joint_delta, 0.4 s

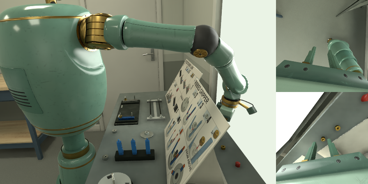R joints 76 74 -119 67 -78 59 -125, 346 -573 54, 0 17 -99, -100 1 0, 36. L joints 55 90 -75 123 101 -84 59, 301 422 172, 0 0 -100, 0 -100 0, 40. Torso joints 462. Base. Camera -442 -707 508, 77 55 -33, 56 -83 -8

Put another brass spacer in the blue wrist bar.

R491494503494507492499500 B500500500
